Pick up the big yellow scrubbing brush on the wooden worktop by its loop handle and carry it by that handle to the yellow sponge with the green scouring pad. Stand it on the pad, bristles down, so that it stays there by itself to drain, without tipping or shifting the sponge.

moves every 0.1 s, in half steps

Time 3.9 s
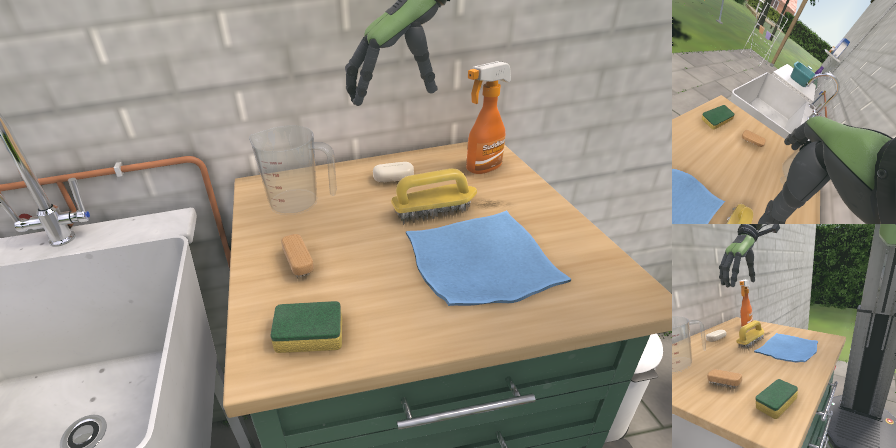C534 R511560425500600500401500484096t515488623i521606624m504606625r487607622e586460431

Rt500501500i500499500m500499500r500499500
R506500504497504504500t500509501i500491501m500491500r500491500
R516502510493512508500t500511501i500487501m500488500r500488500
R529506517486520512500t500515501i500486501m500488500r500488500
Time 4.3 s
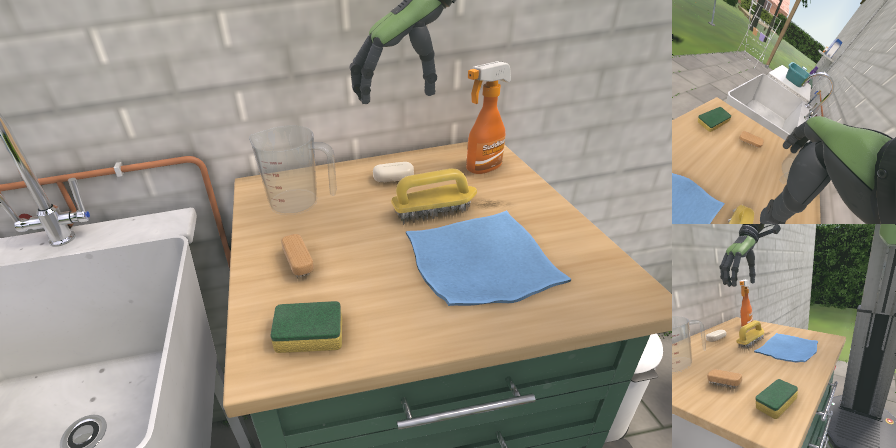C534 R513560426496600497401496489084t515497624i521595625m504597625r488597622e588460434

R539508523483524515500t500513500i500488500m500488500r500488500
R541510524482528518500t500502500i500499500m500499500r500493500
R540514520482530518500t500512500i500493500m500496500r500493500
R536516518482532518500t500503500i500497500m500496500r500497500
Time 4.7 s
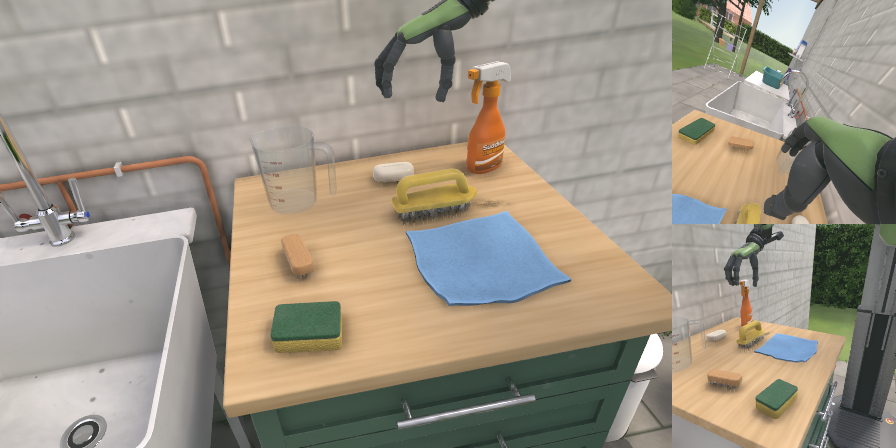C534 R521563430482597486402484511065t515508625i521586626m504590625r488587622e602468447

R533516517482532518500t500512500i500494500m500496500
R533518517484532517500t501524496i500487499m500491499r500499500
R531520516483534515500t500503500i500498500m500499500
R530522514483534515500t500491500i500504500m500499500
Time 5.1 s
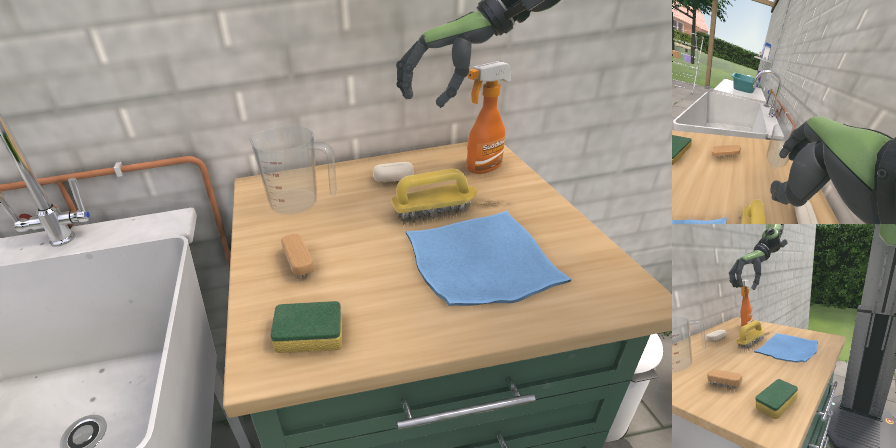C534 R526566433467592481410475536044t515522624i521578625m504584625r488586622e618483456

R526524511484534513500i500508500
R523524510486534512500
R520524508487536509500
R517528507487538509500
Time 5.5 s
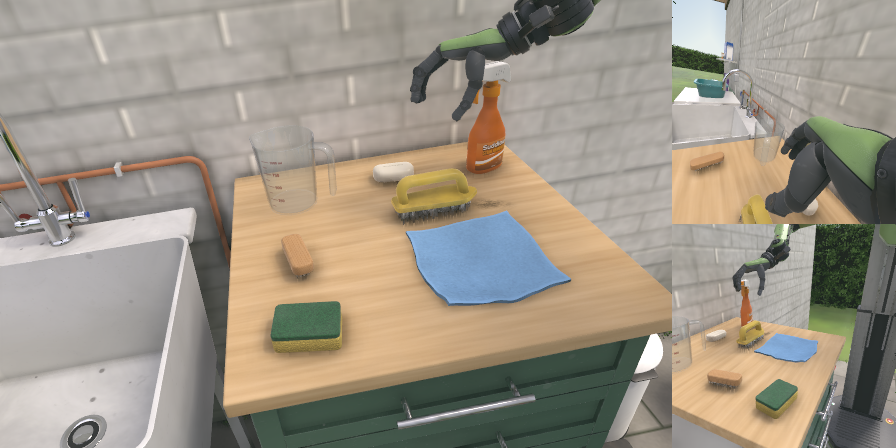C534 R531571436455587481424474560061t515509624i521585625m504585625r488585622e631502457

R514528506486538507500
R513530504487538505500
R511528503486536503500
R508530503487536500500
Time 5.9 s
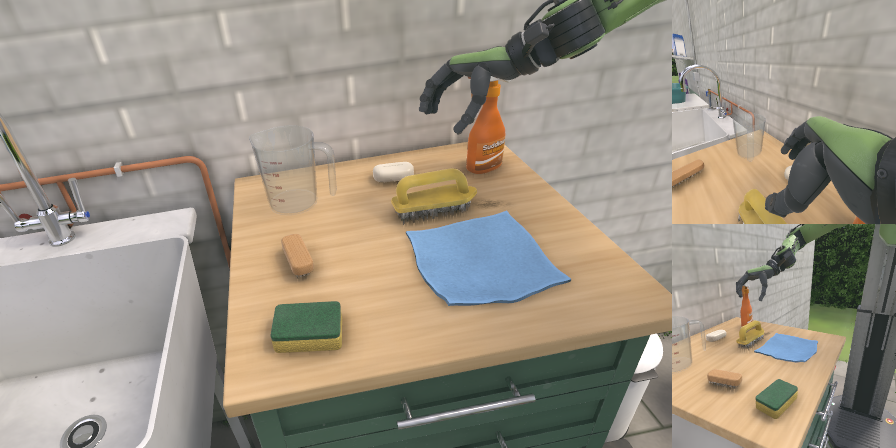C534 R533577437448584485444479580061t515509624i521585625m504585625r488585622e639522452

R504530503486538498500
R504530503487538496500
R503528501486538494500
R503526501487534493500
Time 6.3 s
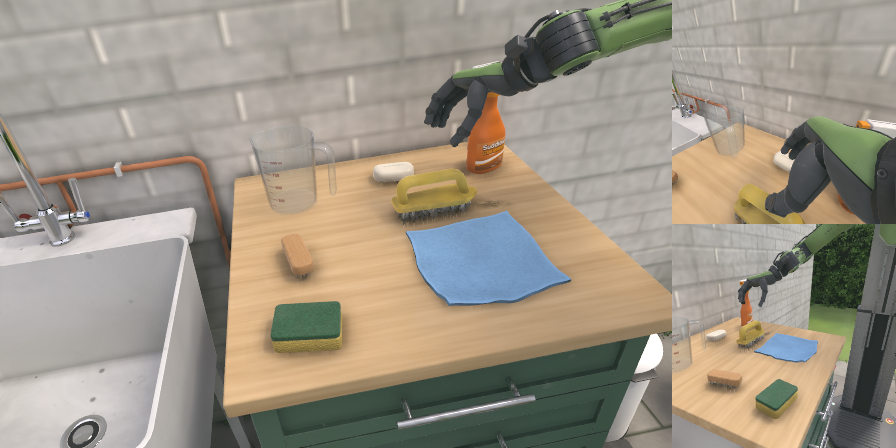C534 R534583437447585491467489594061t515509624i521585625m504585625r488585622e639538442

R500522500487530493500
R500516500490524494500
R500512500493518495500
R500506500496510497500
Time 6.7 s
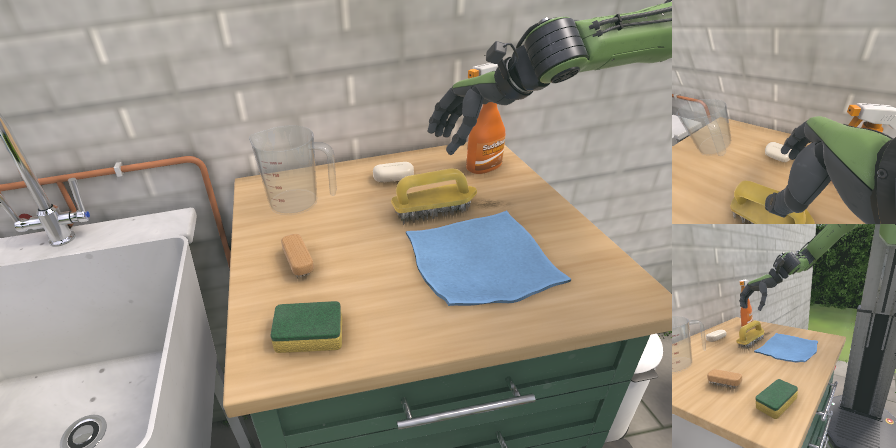C534 R534587437449586494481496598061t515509624i521585625m504585625r488585622e635546435

hold
R501500502
hold
Rt500502500i500499500m500499500r500499500
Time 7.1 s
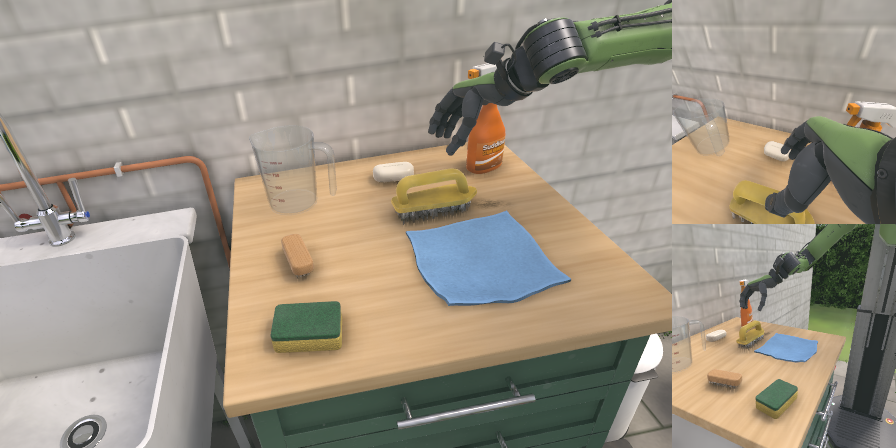C534 R534587438450586494482496598061t515509624i521585625m504585625r488585622e635546435

R496514497497500499500t500506500i500495500m500495500r500495500
R490538494493500499500
R486554491490500498500t500505500i500495500m500495500r500495500
R486558491489500497500t500504500i500495500m500495500r500495500
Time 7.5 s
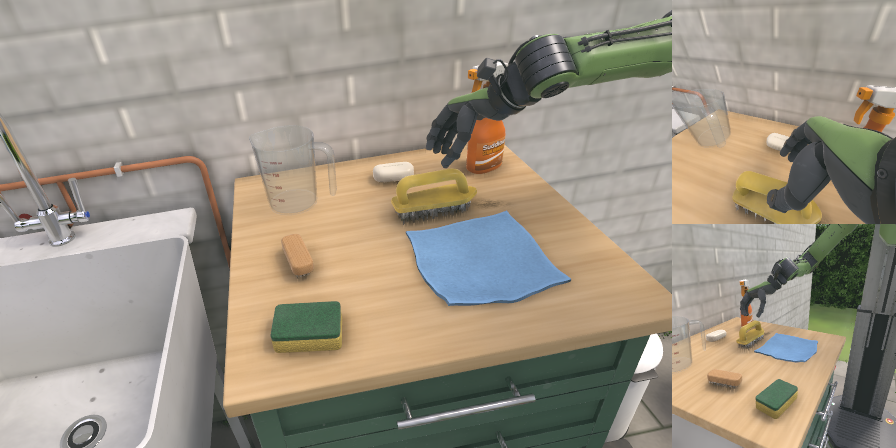C534 R532595436451586490482502598050t515515624i521579625m504580625r488580622e634550431

R489550492492500497500t500504500i500495500m500495500r500495500
R491540496495498498500i500495500m500495500r500495500
R494528496496498500500t500504500i500495500m500495500r500495500
R495518498t500504500i500495500m500495500r500495500
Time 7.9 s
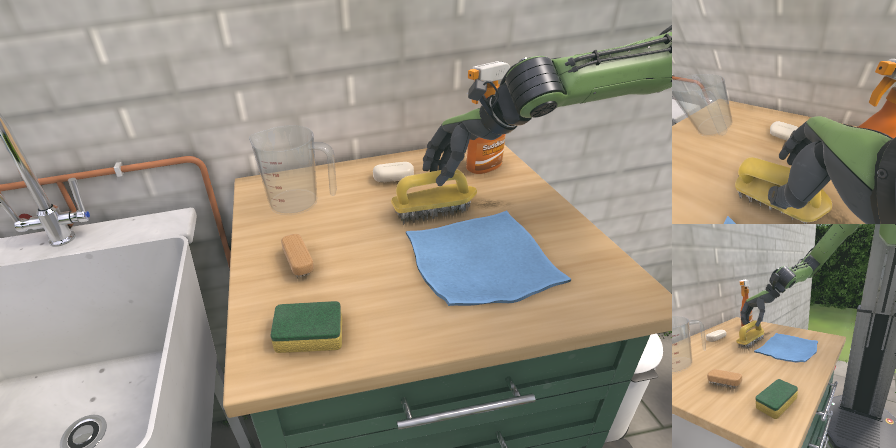C534 R530603435452586486481506598039t515519624i521573625m504573625r488574622e632553426

R497510499t500504500i500495500m500495500r500495500
Rt500504500i500495500m500495500r500495500
Rt500504500i500495500m500495500r500495500
Rt500504500i500495500m500495500r500495500
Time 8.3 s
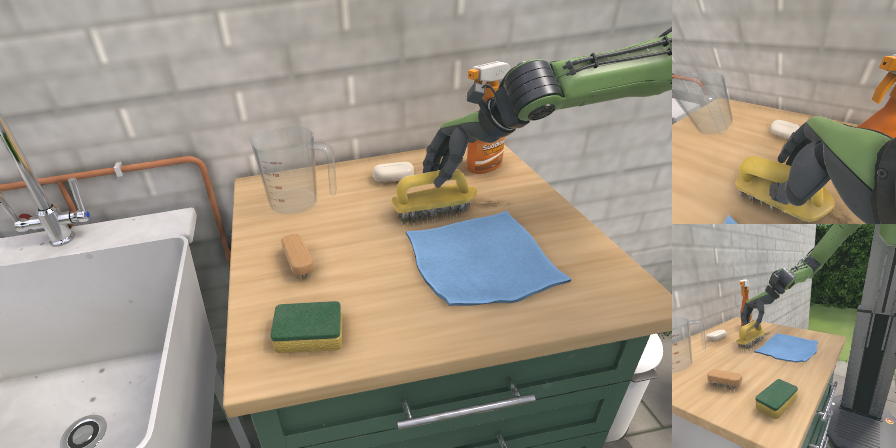C534 R530604435452586485481506598030t515523624i521568625m504568625r488568622e632554426

Rt500504500i500495500m500495500r500495500
Rt500504500i500495500m500495500r500495500
Rt500504500i500495500m500495500r500495500
Rt500502499i500499499m500499499r500495500
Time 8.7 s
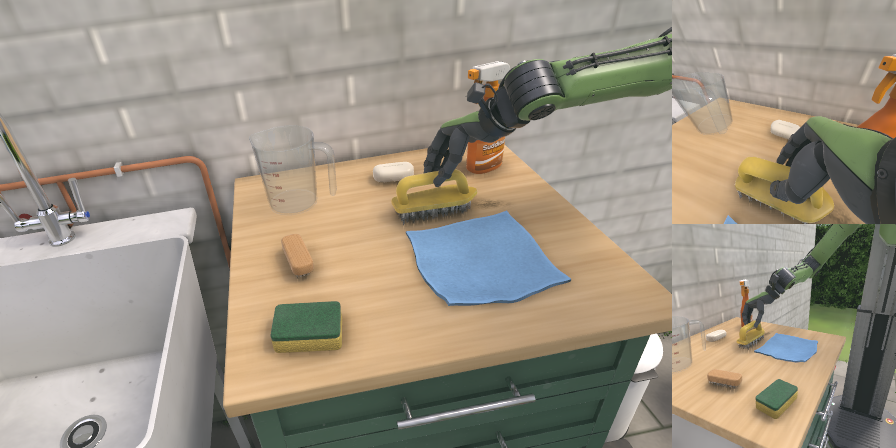C534 R530604435452586485481506598023t515525625i521563626m504563626r488562622e632554426

Rt500507498i500497499m500499499
Rt500512497i500495498m500498499
Rt501513497i500494498m500497499
R499490498i500493498m500496498r500498500
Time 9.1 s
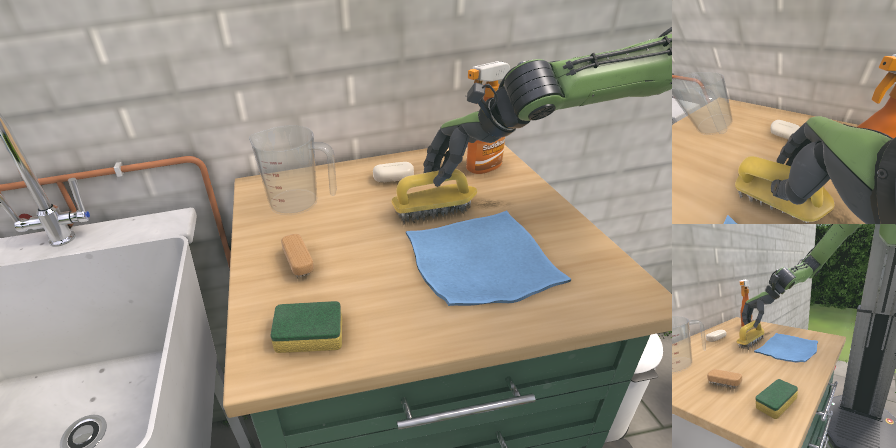C534 R530604435452586485481506598022t515527624i521563625m504563626r488559622e632554426

R496478497503500501500
R489462488504498500500i499492498
R481450476504496500500m500496499
R466442459501492502500
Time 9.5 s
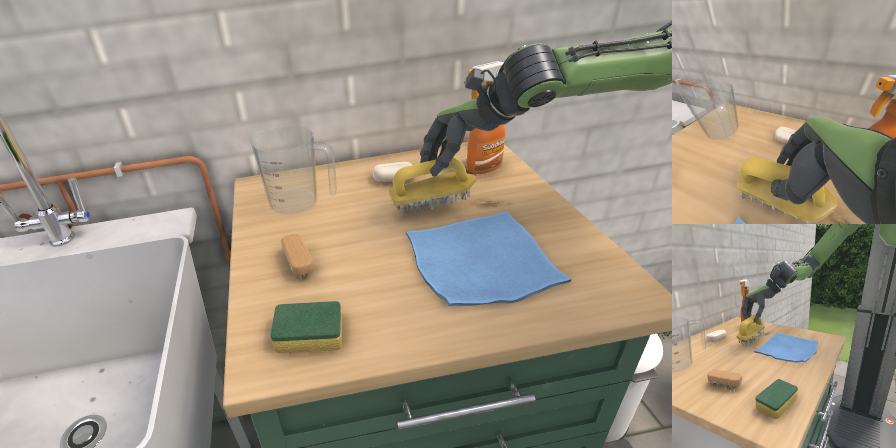C534 R527596432452587486480504598021t515527624i521563625m504563625r488558622e630553426

R451442440499488503500
R441450425498482501500
R436462418497478499500
R432472416497474499500
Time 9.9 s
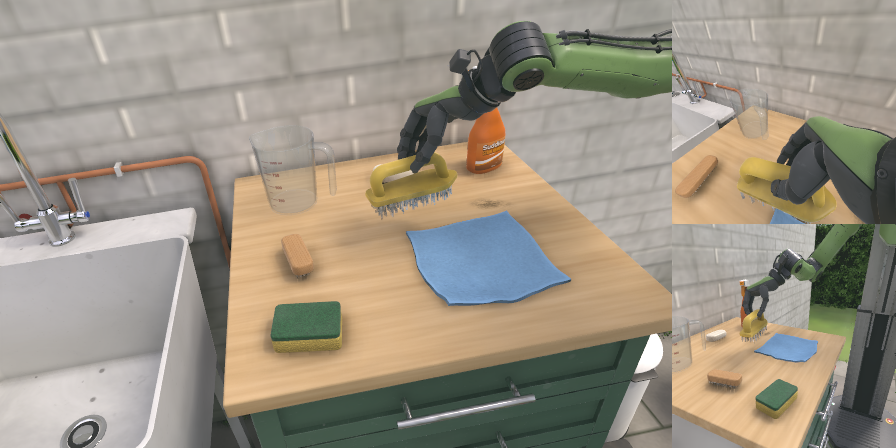C534 R515586417454586479467505594021t515527624i521563625m504563625r488558622e620557417

R430478417497472499500
R430484417498472501500
R429488415498470501500
R431492414498470501500
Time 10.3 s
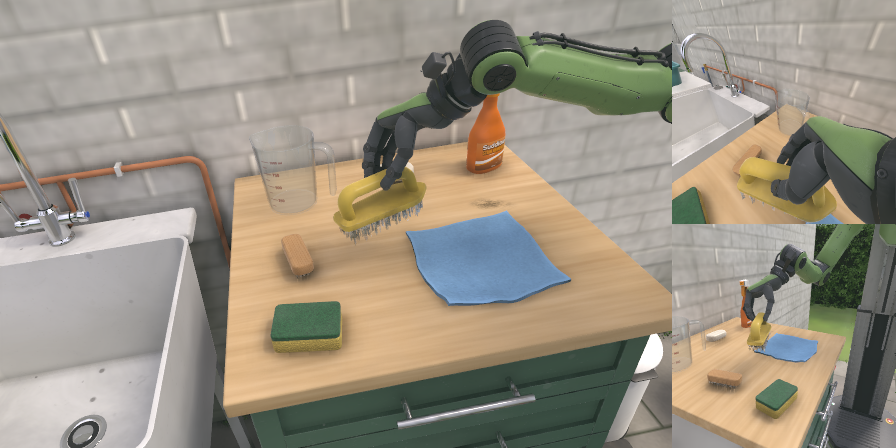C534 R501583399460586469448506585021t515527624i521563625m504563625r488558622e608558403

R429494415500472500500
R429498415500472500500
R429500415500474500500
R429506415498474501500
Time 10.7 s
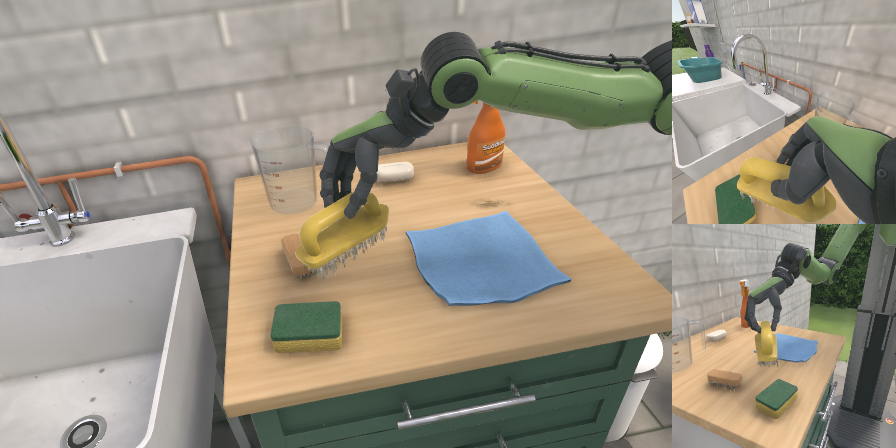C534 R487583381467586462433507574021t515527624i521563625m504563625r488558622e595555389

R429508415499476503500
R437512425499478503500
R448514439500484500500
R464518456500488500500t501512497r500498499
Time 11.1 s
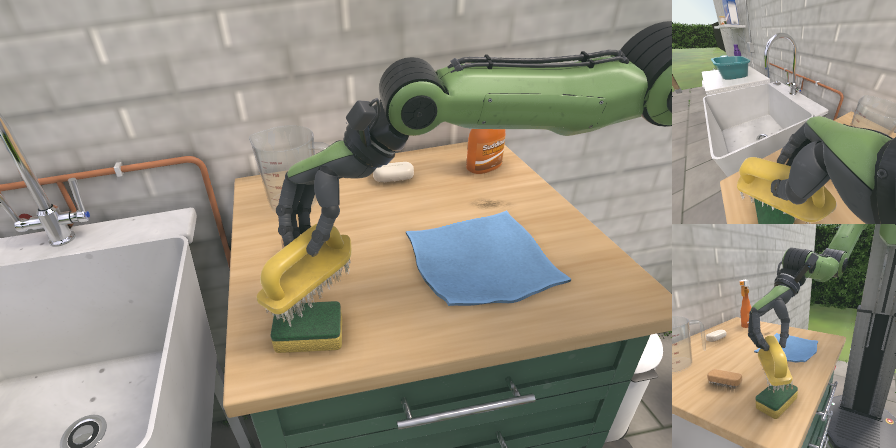C534 R475586366472586457423506563021t515527624i521563625m504563625r488558622e583546378

R478518471500492500500
R490514485
hold
hold
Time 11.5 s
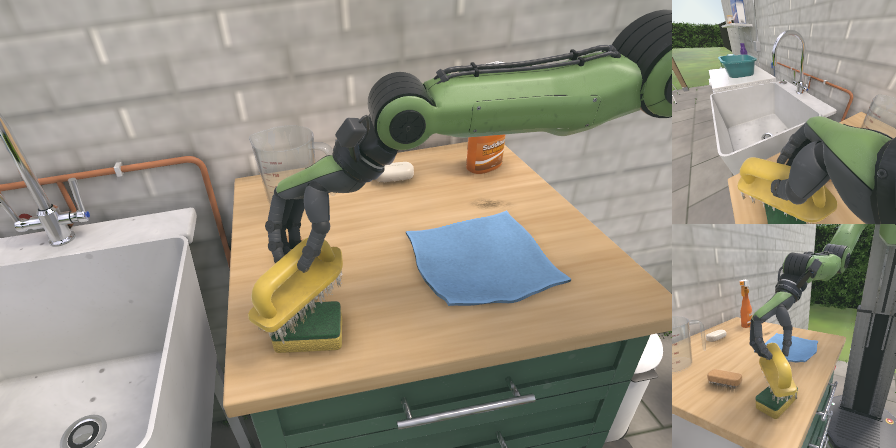C534 R472589363473586457421506561021t515527624i521563625m504563625r487557622e579542375

R503498501501500502500
hold
R500502500500500500500
R500514496494504501500
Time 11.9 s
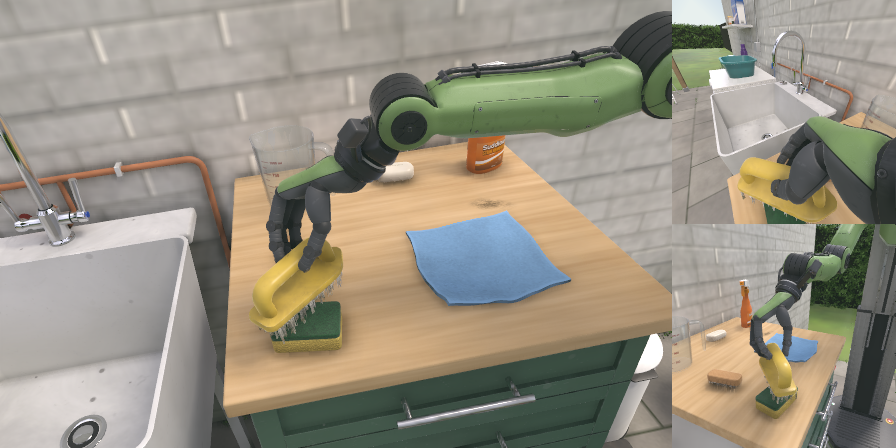C534 R473589364473586457421506561021t515527624i521563625m504563625r487557622e580543376

R501526493490508503500
R504532495
R502524499
R500516500
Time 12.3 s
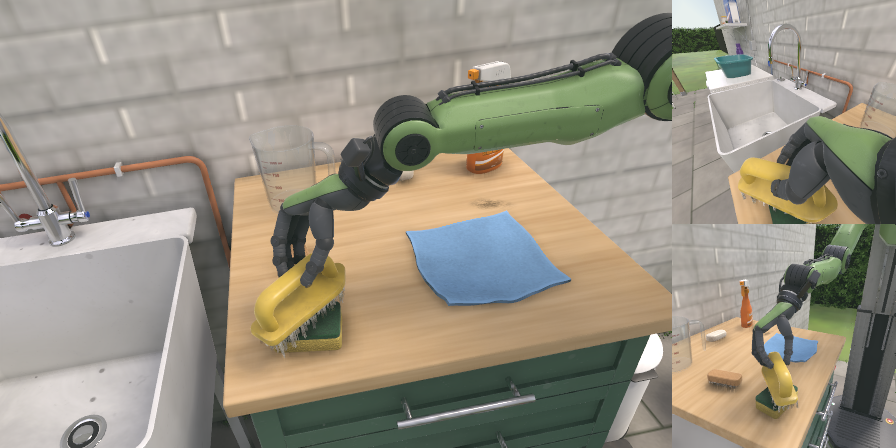C534 R473595363470584454423508563021t515527624i521563625m504563625r487557621e580543375

R500510500
hold
R500502500
hold
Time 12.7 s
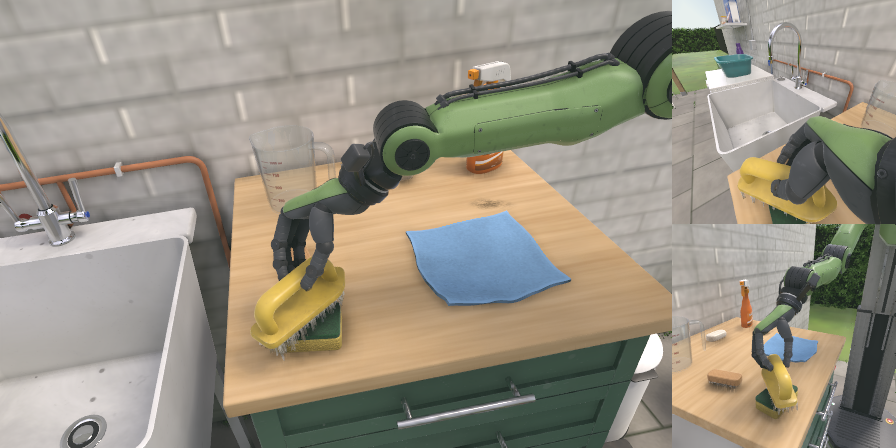C534 R473596363470584454423508563021t515527624i521563625m504563625r487557621e579543375

hold
Rt501509498i500495498m500498499r500499500
Rt500502500i500498500m500499500r500499500
Rt500499500i500501500m500501500r500501500
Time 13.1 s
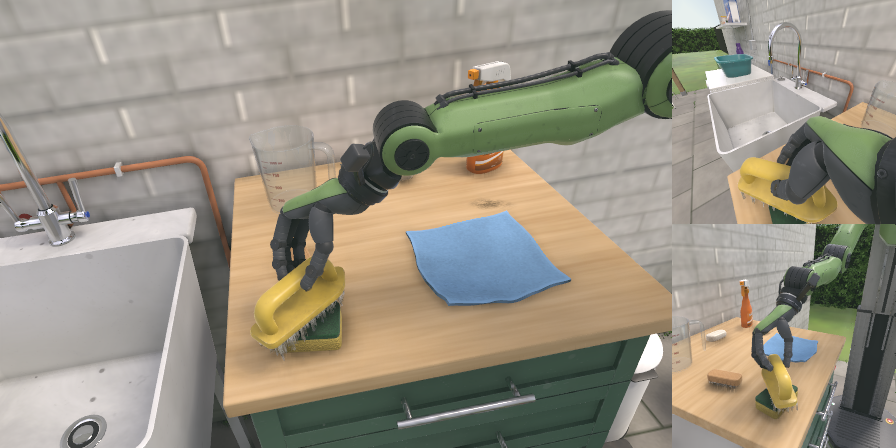C534 R473596363470584454423508563022t515526624i521564626m504563625r487557622e579542375

Rt500498500i500502500m500502500r500503500
Rt500497500i500504500m500504500r500504500
Rt500496500i500506500m500506500r500506500
Rt500488500i500514500m500514500r500518500
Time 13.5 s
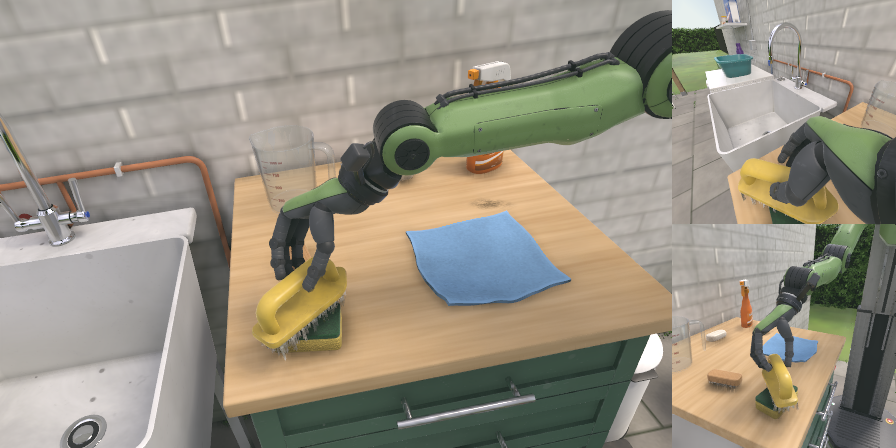C534 R473596363470584454423508563031t515522624i521569626m504568625r487562622e579542375

Rt500485500i500516500m500517500r500523500
Rt500490500
hold
hold
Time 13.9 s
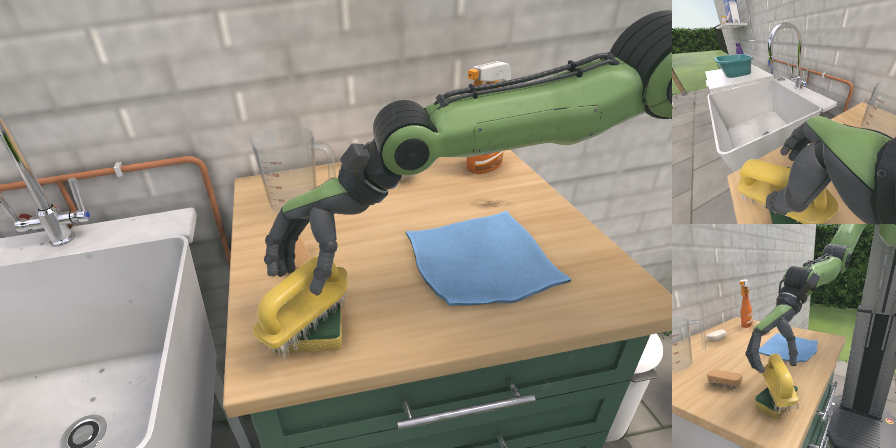C534 R473596363470584454423508563058t515510624i521583626m504583625r487583622e579542375

hold
R502498499
R502488504
R504474507
R509446513503502501500
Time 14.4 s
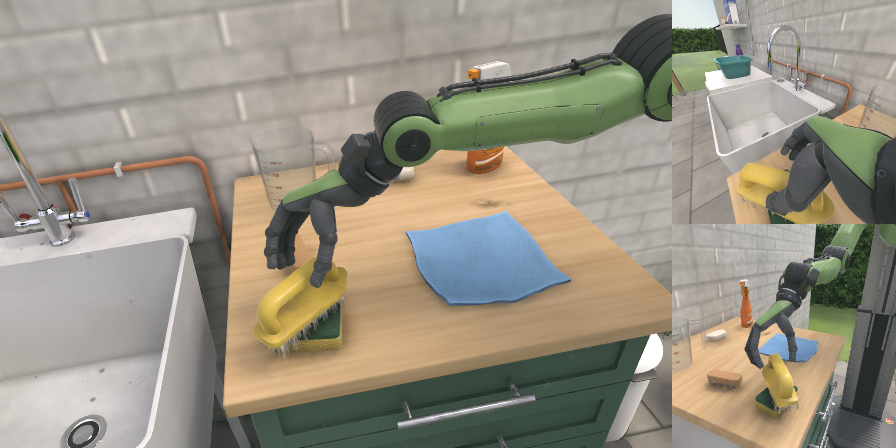C534 R473592364470584454423507564058t515510624i521583626m503584625r487584622e580544376

R515424520504502503500
R524414524505502502500
R529418521504502500500
R531436516504502500500
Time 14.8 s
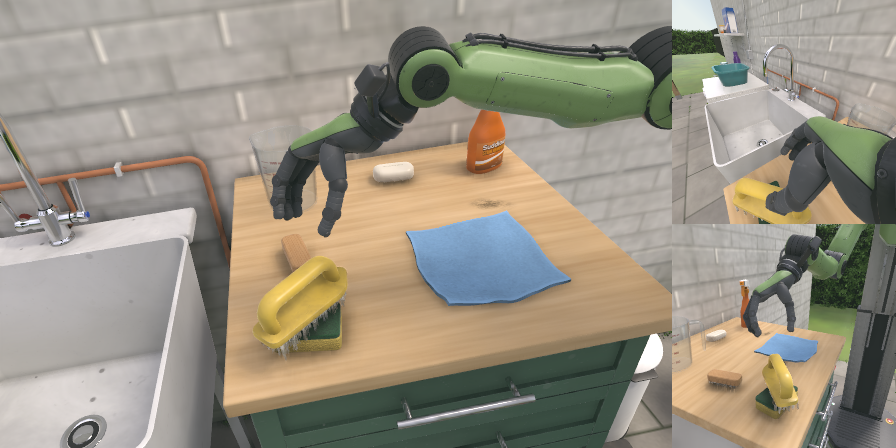C534 R478575369468585458425504565058t515510624i521583626m504584625r487584622e585548379

R526456511502502499500
R516480505
R504492500500500500500
hold
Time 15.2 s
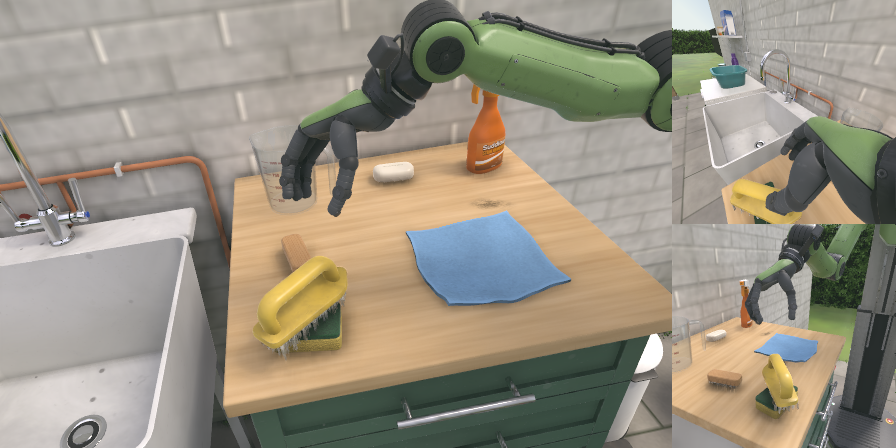C534 R481571370468585459425504566058t515510624i521583626m504584625r487584622e587550381

hold
hold
hold
hold
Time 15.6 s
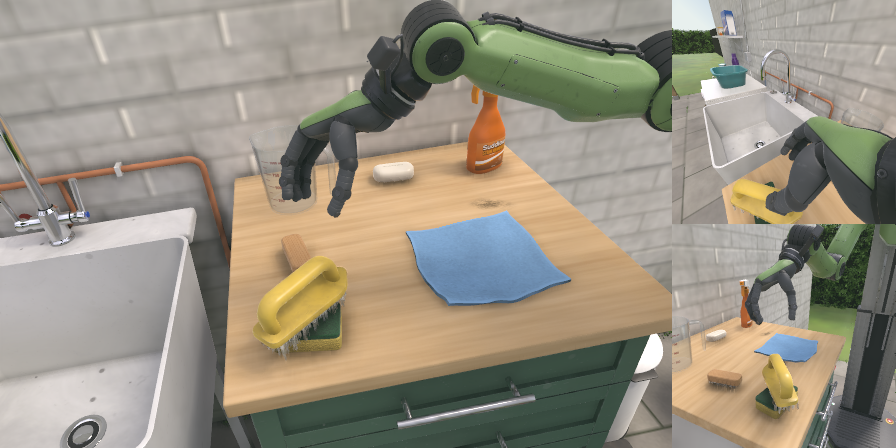C534 R481571370468585459425504566058t515510624i521583626m504584625r487584622e587550381

hold
hold
hold
hold
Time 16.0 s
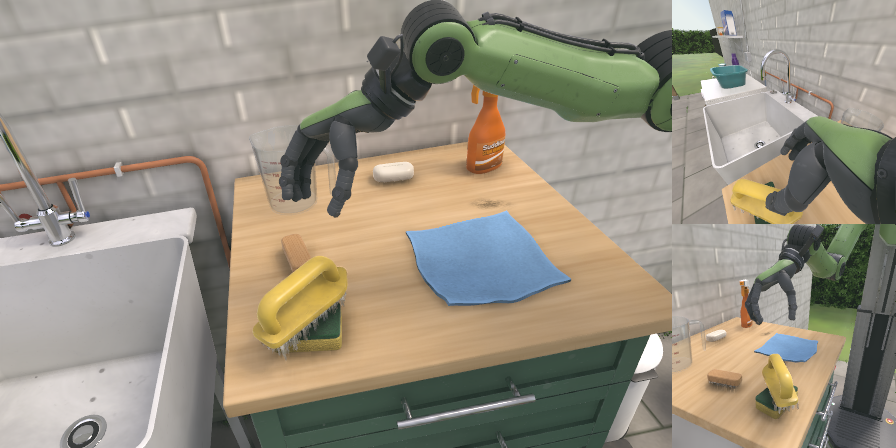C534 R481571370468585459425504566058t515510624i521583626m504584625r487584622e586550381

done
